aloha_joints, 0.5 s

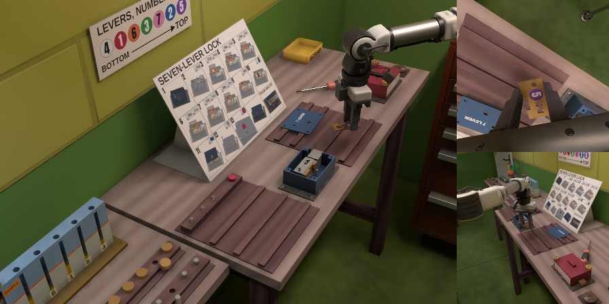R joints 71 99 -90 122 -81 86 0, 643 -66 78, -1 0 -100, -77 64 1, 33. Torso joints 659. Base. Camera 107 1068 882, 52 -61 -59, -78 -63 -4
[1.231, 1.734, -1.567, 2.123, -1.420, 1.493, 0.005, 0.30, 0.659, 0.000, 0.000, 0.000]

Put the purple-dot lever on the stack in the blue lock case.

[1.027, 1.799, -1.606, 2.108, -1.380, 1.429, 1.218, 0.00, 0.660, 0.000, 0.000, 0.000]
